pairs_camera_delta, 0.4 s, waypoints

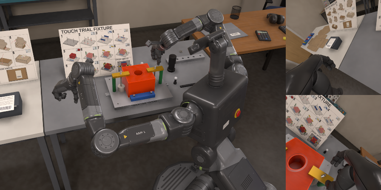R 75 -197 1563, -5 74 67, -30 -65 70, 47, tips 15 16 124, 24 78 125, 6 78 125, -10 40 64, -22 40 56. L -340 18 1268, -3 75 67, 96 20 -18, 61, tips 15 -9 125, 24 -85 125, 6 -84 126, -10 -41 66, -22 -40 59. Base. Camera 1084, 4 -74 -67

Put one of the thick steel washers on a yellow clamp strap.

R: position x=+0 y=+0 z=+0 rotation rx=-0.1 ry=+0.8 rz=-0.4 grip=+5 thumb thumb_x=+0 thumb_y=-7 thumb_z=+1 index index_x=-2 index_y=+9 index_z=+2 middle middle_x=-1 middle_y=-10 middle_z=-5 ring ring_x=+0 ring_y=+0 ring_z=+1 little little_x=+0 little_y=+0 little_z=+2 | L: position x=+0 y=+0 z=+0 grip=-1 thumb thumb_x=+0 thumb_y=+1 thumb_z=+0 middle middle_x=+0 middle_y=+1 middle_z=+0 ring ring_x=+0 ring_y=+0 ring_z=+0 little little_x=+0 little_y=+0 little_z=+0 | base forward=+0 left=+0 turn_left=+0.0
